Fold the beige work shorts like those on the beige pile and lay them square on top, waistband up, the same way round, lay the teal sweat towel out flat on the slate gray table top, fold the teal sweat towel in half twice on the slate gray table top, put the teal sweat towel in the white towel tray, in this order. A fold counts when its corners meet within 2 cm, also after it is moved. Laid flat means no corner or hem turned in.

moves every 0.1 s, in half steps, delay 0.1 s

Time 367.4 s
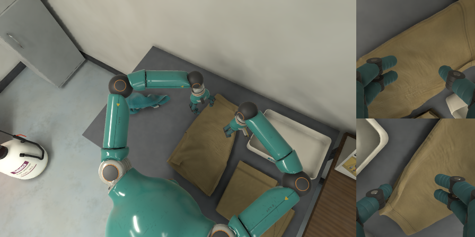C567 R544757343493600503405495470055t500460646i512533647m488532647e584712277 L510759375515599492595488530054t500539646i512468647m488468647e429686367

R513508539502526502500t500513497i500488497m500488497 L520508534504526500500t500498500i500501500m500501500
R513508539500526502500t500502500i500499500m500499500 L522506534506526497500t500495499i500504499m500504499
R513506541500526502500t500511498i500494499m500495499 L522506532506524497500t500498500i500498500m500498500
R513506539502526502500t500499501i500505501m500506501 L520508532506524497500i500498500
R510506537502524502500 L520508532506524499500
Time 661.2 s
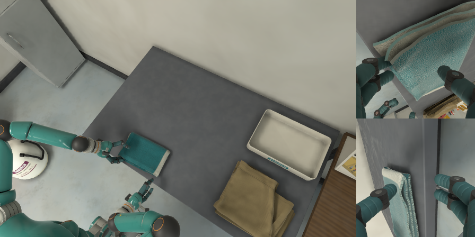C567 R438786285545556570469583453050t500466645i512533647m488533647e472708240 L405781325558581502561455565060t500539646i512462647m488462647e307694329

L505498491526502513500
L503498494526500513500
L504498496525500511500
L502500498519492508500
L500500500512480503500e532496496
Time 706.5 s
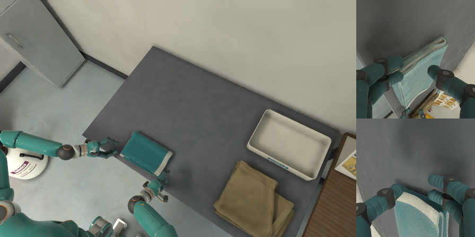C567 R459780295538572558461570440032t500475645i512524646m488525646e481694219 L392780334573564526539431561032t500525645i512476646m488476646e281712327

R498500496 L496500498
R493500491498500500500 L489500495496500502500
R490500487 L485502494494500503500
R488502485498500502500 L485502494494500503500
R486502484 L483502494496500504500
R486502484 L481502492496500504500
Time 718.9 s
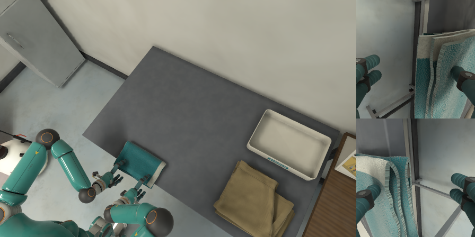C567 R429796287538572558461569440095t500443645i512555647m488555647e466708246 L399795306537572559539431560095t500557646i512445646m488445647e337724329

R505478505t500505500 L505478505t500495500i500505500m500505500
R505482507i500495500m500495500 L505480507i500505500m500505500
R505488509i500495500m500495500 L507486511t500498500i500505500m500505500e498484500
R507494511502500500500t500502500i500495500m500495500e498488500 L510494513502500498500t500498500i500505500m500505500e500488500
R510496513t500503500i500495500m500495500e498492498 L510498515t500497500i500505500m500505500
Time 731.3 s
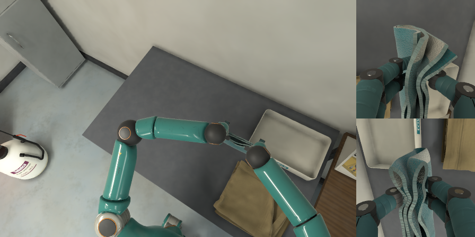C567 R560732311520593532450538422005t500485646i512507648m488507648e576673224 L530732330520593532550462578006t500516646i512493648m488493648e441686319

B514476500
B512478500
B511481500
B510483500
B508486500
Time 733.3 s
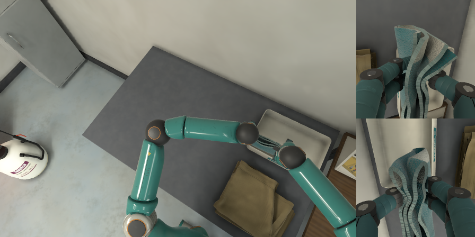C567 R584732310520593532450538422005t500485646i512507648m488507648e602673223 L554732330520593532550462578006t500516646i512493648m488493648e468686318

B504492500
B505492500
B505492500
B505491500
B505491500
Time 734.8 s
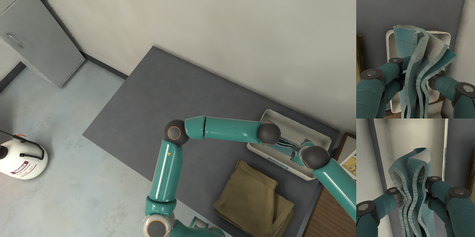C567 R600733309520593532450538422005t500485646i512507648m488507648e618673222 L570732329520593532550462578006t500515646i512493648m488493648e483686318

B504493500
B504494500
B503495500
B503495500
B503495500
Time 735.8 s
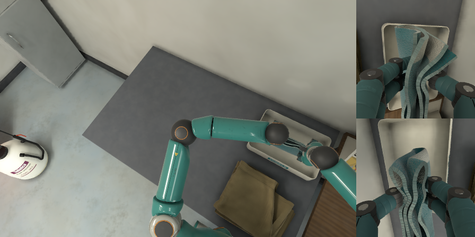C567 R606732309520593532450538422005t500485646i512507648m488507648e624673222 L576732329520593532550462578006t500515646i512493648m488493648e489686318

hold
hold
hold
hold
hold
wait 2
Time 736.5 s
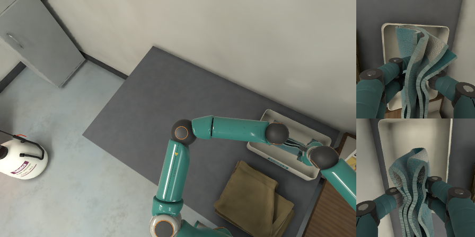C567 R606733309520593532450538422005t500485646i512507648m488507648e624673222 L576732329520593532550462578006t500515646i512493648m488493648e489686318

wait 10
R506502503502500498500 L506502503502500498500
R515504506504500498500 L515504506504500498500
R521506510506500497500 L521508510506500497500
R525508511506500497500 L523508511506500497500
R528508513504500496500 L526508515506500497500
R530508515504500496500 L530510515504500496500
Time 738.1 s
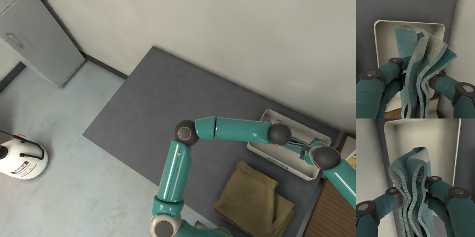C567 R610734311522591535451542424005t500485646i512507648m488507648e625675222 L580733331522591535549458577006t500516646i512493648m488493648e492687317

R532510516506500497500 L530512515504500496500
R534512516506502497500 L530510517506502497500
R532512514505502495500 L530510517506502497500
R528512517505500495500 L528512517505500495500
R526512517506500497500e502506502 L524514517505500495500
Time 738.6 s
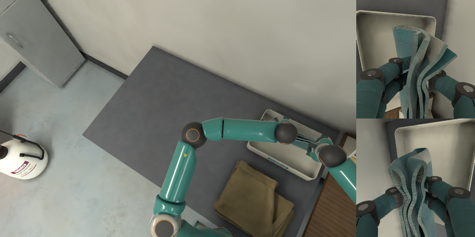C567 R619737316526588540452547426005t500485646i512507648m488507648e627679222 L589736335526588539548453574006t500516646i512493648m488493648e500691316

R524514515506500497500 L522514518506500497500
R520514516505500495500 L520516518506500497500
R520516516505500495500 L518516518507500495500
R518520518507500495500 L516520518507500495500
R516522518507500495500 L514522518507500495500
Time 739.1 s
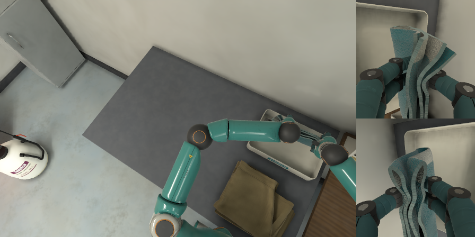C567 R625741321529585544454553429005t500484646i512507648m488507648e628681224 L595741341529585544547447571006t500516646i512493648m488493648e503694315

R514526516507500495500 L514526516507500495500
R514524515507500495500 L512526517507500495500
R512526513507500495500 L510524513507500495500
R509526509505500495500 L507524509505500495500
R507524507506500497500 L505526507505500495500
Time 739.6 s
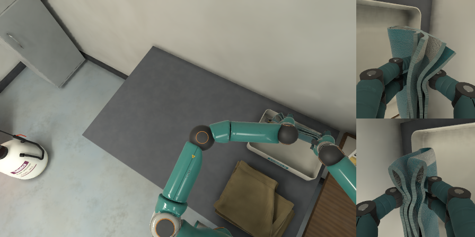C567 R629748326532581550457559432005t500484647i512506647m488507648e629685226 L599747345532581550544441567006t500516646i512493648m488493648e505699316

R505524505506500497500 L503526506
R502526504504500498500e499506506 L503526506504498498500
R502526504504500498500 L502526504506500497500
R502522502504500498500 L500522502506500497500
R500516502504500498500 L500516504
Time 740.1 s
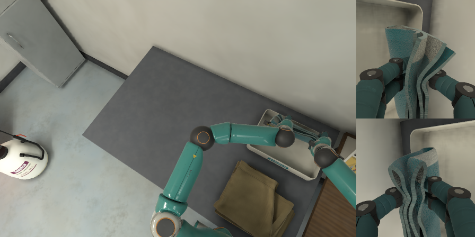C567 R630754327534578553458563434005t500484647i512506647m488506647e629687227 L600754346534578553543437565006t500516646i512493647m488493648e505702317

R500508500 L500508502502500498500
hold
hold
hold
hold
R502504502502500498500 L500504502
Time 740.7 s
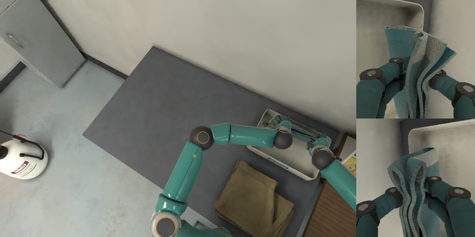C567 R630756327535577554459564435005t500484647i512506647m488506647e629688227 L600756346535576554542435564006t500516647i512493647m488493648e504703317

R505508505504500498500 L503506506502500500500
R505510507 L505510507504500498500
R507510507502502498500 L505512507
R507512507504500498500 L503514508504498498500e506500497
R505514507504500498500 L505514509e506504497
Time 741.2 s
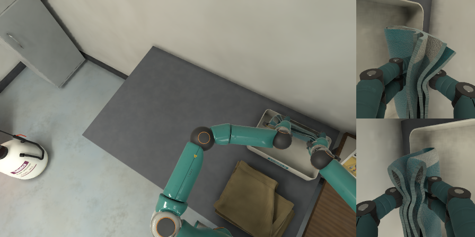C567 R631759329536575556460566437005t500484647i512506647m488506647e629690228 L601759348536575556540433563006t500516647i512493647m488493648e505704317

R505516505504500498500 L505512507504500498500e504506500
R504518504 L500516504e500510502
R502514500 L500514500
R498516496502500500500 L498518498502500500500
R497520494 L495520495
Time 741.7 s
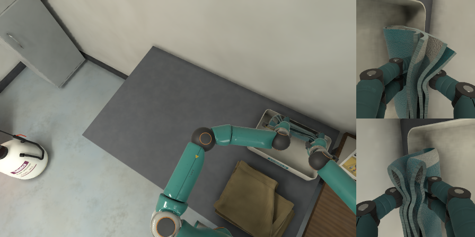C567 R632763330537573557460568438005t500484647i512506647m488506647e629692229 L602763349537573557540432562006t500516647i512493647m488493648e506706317

R495520493502500500500 L493520493502500498500
R493518491 L493518491
R495518489502502498500 L493520491
R495518489 L493520491
R495518491 L493518491
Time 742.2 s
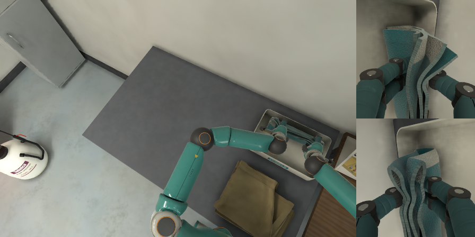C567 R630768327538572558461569440005t500484647i512506647m488506647e630695229 L600768347538572558539431561006t500516647i512493647m488493648e505709318

R495516491 L493514491
R495516491498500500500 L493514491
R497514490 L495514491
R495512491498500502500 L495514493498500502500
R495512491498500502500 L493512493
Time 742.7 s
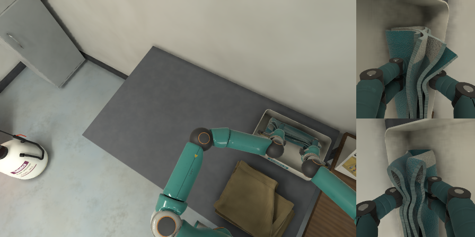C567 R629772325538573558461569439005t500484647i512506647m488506647e631696229 L599772344538572558539431561006t500516647i512493647m488493648e504711318

R495512493 L493512491498500502500
R495512493498500500500 L493512491
R495512491498500502500 L495510493498500500500
R495512491498500502500 L495510493496500500500
R497510492496500502500 L495510493496500502500
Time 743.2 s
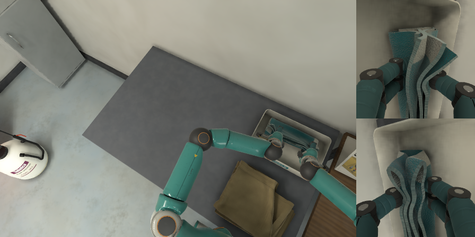C567 R627776322536574556460567438005t500484647i512506647m488506647e632698228 L597776342537574556541433562006t500516647i512493647m488493648e503712319

R495510493 L493510493
R495510493e496498504 L495512493498498502500
R497510492498500500500 L495510495496498502500
R498506496496500502500 L496506496
L498504498
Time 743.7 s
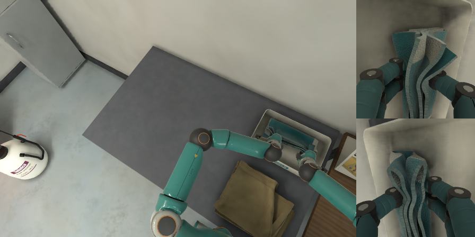C567 R626778321535576555459565436005t500484647i512506647m488506647e632697229 L596778340535576554541435564006t500516647i512493647m488493648e504713319

hold
R502500498 L500500500
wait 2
R500500500
hold
R500496498502500500500 L498496498
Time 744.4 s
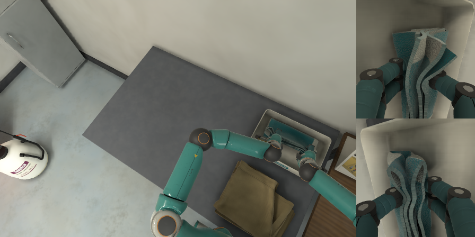C567 R626779320535577554459564435005t500484647i512506647m488506647e632697229 L596778340535576554541436564006t500516647i512493647m488493648e504713319

R498492496502500498500 L498492496502500498500
R497488494502500498500 L495488495
R495486493504500498500 L493486495502500498500e496484500
R495486493 L495486495504500498500
R495490493 L495490493
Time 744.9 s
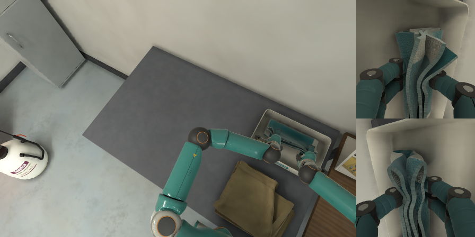C567 R625776319536575556460567437005t500484647i512506647m488506647e632696227 L595775338537575556540433563006t500516647i512493647m488493648e502710319

R495494493502502500500 L493496491502500500500
R495494493504502498500 L495494493
R495498491504500498500 L495496493504500498500
R495498491 L493498491
R495498493502500498500 L493500491
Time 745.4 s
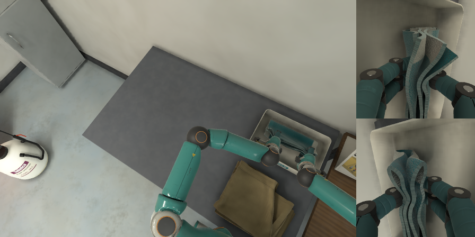C567 R623775317537573557460568439005t500484647i512506647m488506647e633695226 L593774336538573557540431561006t500516647i512493647m488493648e501710319

R497498494504500498500 L495498495502500500500
hold
R500500498
hold
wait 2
R502492504 L502494504
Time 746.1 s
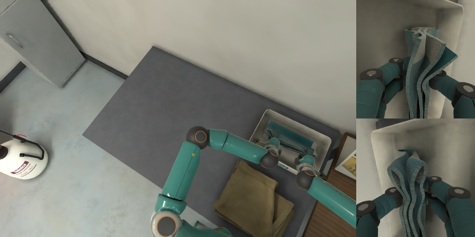C567 R623774316538572559461570440005t500484647i512506647m488506647e633695225 L593774335538572558540431560006t500516647i512493647m488493648e501709320

R505484509 L505486507
R510478513498500500500 L507478511
R510476513 L508474515
R510472515 L510470517
R512470517 L510468517498498500500
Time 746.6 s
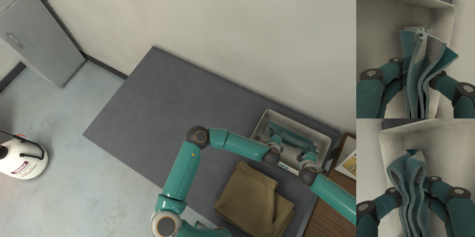C567 R624770318538572558461569439005t500484647i512506647m488506647e633693225 L594770338538572558540431560006t500516647i512493647m488493648e501708319

R512468517498500502500 L512468519
R512468517 L510470517
R512466517 L510468517
R510466515 L510464517500500500500
R510464515 L510464515
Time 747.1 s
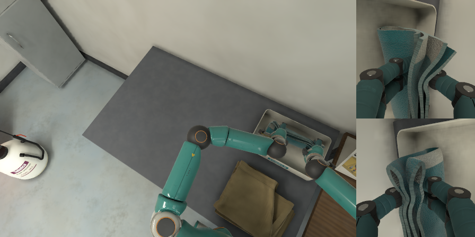C567 R627761323537573557460568438005t500484647i512506647m488506647e631690225 L597761342537573558539432561006t500516647i512493647m488493648e502704318

R510462515 L510462515
R512462515 L510462517e505480493
R512464517e490484503 L510464517e505480493
R512468517 L510468517
R512470519 L510470519
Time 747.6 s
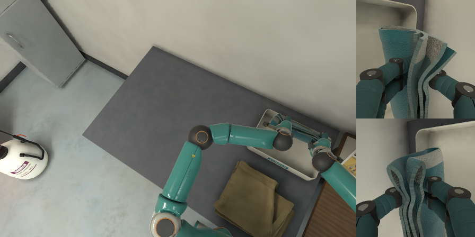C567 R630751327537573557460568438005t500484647i512506647m488506647e629686225 L600751347537573557540432561006t500516647i512493647m488493648e504700317

R514478518 L512478521
R514478520504500498500 L515478522502500498500
R514482520 L515480522504500498500
R515484522504500498500 L513482523504500498500
R515486522 L513488523504500498500
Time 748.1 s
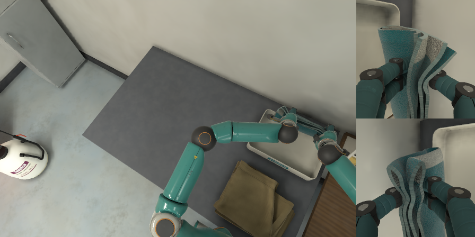C567 R634744334537572559461569439005t500484647i512506647m488506647e627686228 L604744353538572558539431560006t500516647i512493647m488493648e507699315

R514492520502502498500 L513492523
R514498520 L512498521
R514502518502500498500 L512504519502500500500
R512506517 L510508519
R512510517504500500500 L510510519502500498500
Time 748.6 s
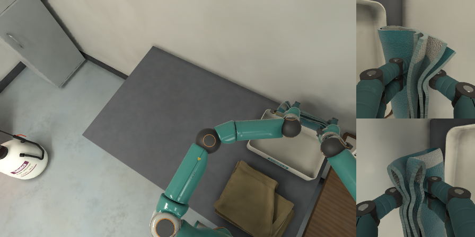C567 R638743339539571559462571440005t500484647i512506647m488506647e625688232 L608743359538571559539429559006t500516647i512493647m488493648e511701313

R510510515 L508510515502500498500
R507508511 L505508511
R505504505 L503504506502500500500
hold
L500500500
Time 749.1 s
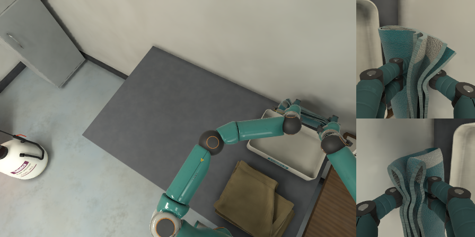C567 R640745342539570560462572441005t500484647i512506647m488506647e625691234 L610745362539570560538428558006t500516647i512493647m488493647e513703312

hold
hold
hold
hold
hold
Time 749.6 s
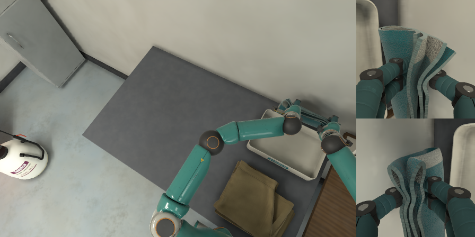C567 R640745342539570560462572442005t500484647i512506647m488506647e625691234 L610745362539570560538428558006t500516647i512493647m488493647e513703312

hold
hold
hold
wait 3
R500504498 L498504500
R500510498 L498510500
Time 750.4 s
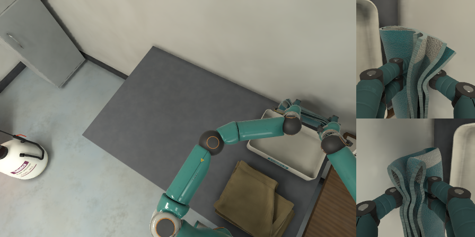C567 R640745342539570560462572442005t500484647i512506647m488506647e625691234 L610745361539570560538428558006t500516647i512493647m488493647e513703312

R500516498 L498516498
R500518498 L500518498
R500518498e498502504 L498518498
R500520498e496498502 L498520498
R498518496e502504500 L496520498
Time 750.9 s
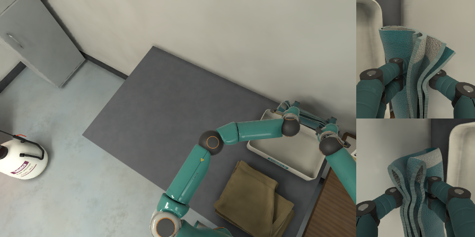C567 R640749342539570560462572442005t500484647i512506647m488506647e625692234 L610749361539570560538428558006t500516647i512493647m488493647e513704313

R497518494e504508502 L498520496
R499514494502500498500 L497514494502500498500
R495514493 L495514493
R493514489 L493514491
R492514487502500500500 L491512489502500500500
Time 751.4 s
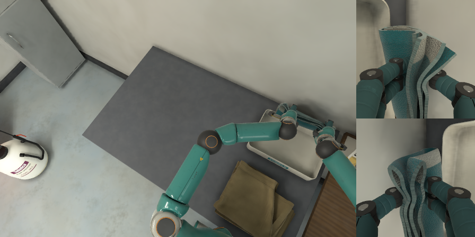C567 R639754341539569561463572442005t500484647i512506647m488506647e626693234 L609754360540569561538427558006t500516647i512493647m488493647e511706314

R492514485504500498500 L488512485502500498500
R490512485 L488512483502500498500
R490512485 L490514485
R492514485502500500500 L490514487502498500500
R492514485 L490514485
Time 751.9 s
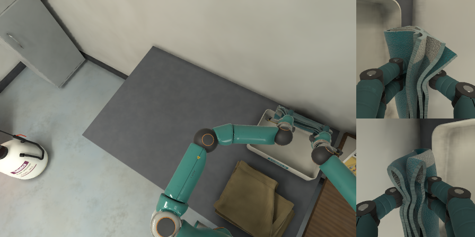C567 R636757337540567562464574443005t500484647i512506647m488506647e628693231 L606757356541568562537426557006t500516647i512493647m488493647e508707316

R492514485502502498500 L490514487502500498500e493498505
R492514485 L490514487504500498500e492494503
R492514487502500498500 L490514487e492500503
R492514487 L490514487502500500500
R490518485502500500500 L490518487502500500500
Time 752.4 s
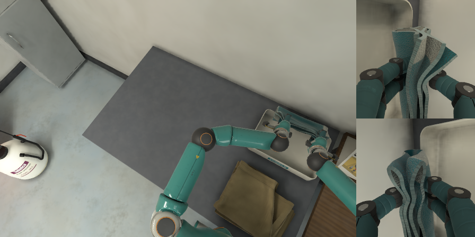C567 R633761332541566563465576445005t500484647i512506647m488506647e630694230 L603761352541565563536424555006t500516647i512493647m488493647e506707317

R492516487504500500500 L490516487502500498500
R493516489 L490516487
R493518489 L493518489
R495518489498500500500 L493518489
R494520487 L493520489498500502500
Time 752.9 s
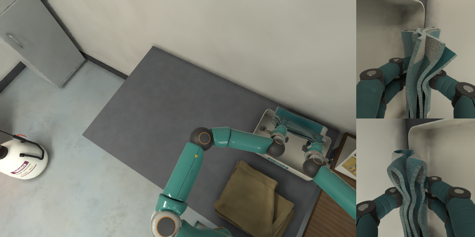C567 R631766329541565564465576446005t500484647i512506647m488506647e631696229 L601766348542565564535424554006t500516647i512493647m488493647e504709318

R492520487 L493518489
R493520489498500500500 L493518489
R495518491 L493518491498500500500
R495514493498500502500 L495516493
R497510494498502502500 L495512495498500502500
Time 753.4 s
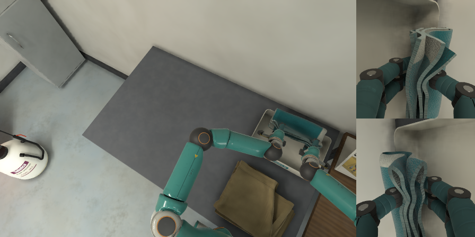C567 R629772326541566563465575444005t500484647i512506647m488506647e632698228 L599771345541566563536425555006t500516647i512493647m488493647e504711319

hold
R500502500
hold
hold
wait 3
R500502496498500500500e496492502 L498502498498500500500
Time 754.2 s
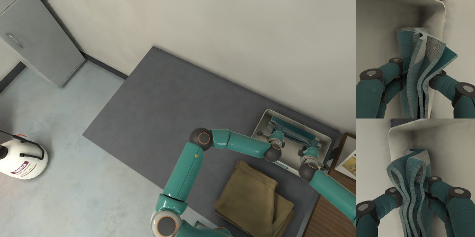C567 R629773326541567562464574444005t500484647i512506647m488506647e632698229 L599772345541567562537426556006t500516647i512493647m488493647e504711319

R497504492496500502500 L495504495494500503500
R495506491495500505500 L493506493494498503500
R495510491494500503500 L493508491496498502500
R493512489494500503500 L493512489496500502500
R492512487494500503500 L493512489494500503500
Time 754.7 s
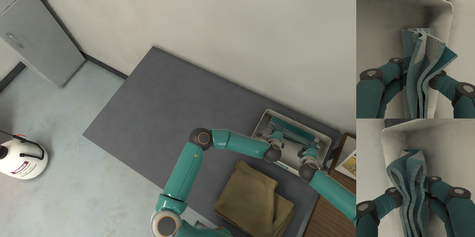C567 R628774323539570560462571441005t500484647i512506647m488506647e631697229 L598774343539570560538428559006t500516647i512493647m488493647e504712319

R492510487496500504500 L491510489495500505500
R493510489496500504500 L491510489495500505500
R495510489495500505500 L493510489494500503500
R493512489493500505500 L493512491492500503500e500496500
R493512491493500505500 L493512491493500505500
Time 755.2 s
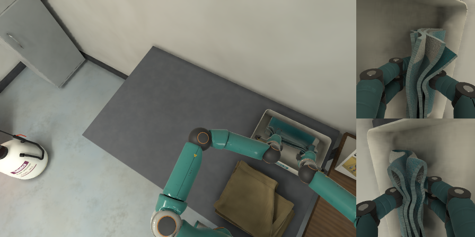C567 R625778320536575556459566437005t500484647i512506647m488506647e632697228 L595778339536575555541434563006t500516647i512493647m488493648e503712319

R493512491493500505500 L493510491493500505500
R495510489491500505500 L493510489493500505500
R495510491491500505500 L493510491493500505500
R495508493493500505500 L495508493491500505500
R497506494493500505500 L497506494493500505500
